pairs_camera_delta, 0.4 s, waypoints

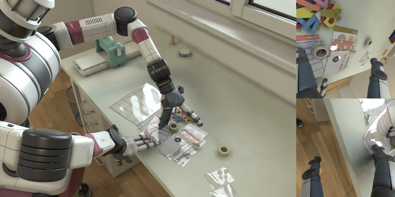R -52 215 1070, 33 33 88, 82 -57 -9, 126, tips 0 -76 145, 23 74 147, 0 77 145, -23 103 129. L 136 103 1061, 42 89 19, 69 -17 -70, 126, tips 0 76 145, 23 -101 131, 0 -101 130, -23 -101 130. Camera 835, -3 -76 -65

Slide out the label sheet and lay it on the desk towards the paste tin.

R: position x=-5 y=+9 z=-3 rotation rx=-0.4 ry=-0.5 rz=+1.0 grip=-6 thumb thumb_x=+0 thumb_y=+1 thumb_z=+0 index index_x=+0 index_y=+0 index_z=+0 middle middle_x=+0 middle_y=-21 middle_z=+6 ring ring_x=+0 ring_y=+0 ring_z=+0 | L: position x=+1 y=+1 z=+2 rotation rx=-0.1 ry=+0.4 rz=-0.2 thumb thumb_x=+0 thumb_y=+0 thumb_z=+0 index index_x=+0 index_y=-3 index_z=-3 middle middle_x=+0 middle_y=+0 middle_z=+0 ring ring_x=+0 ring_y=+0 ring_z=+0
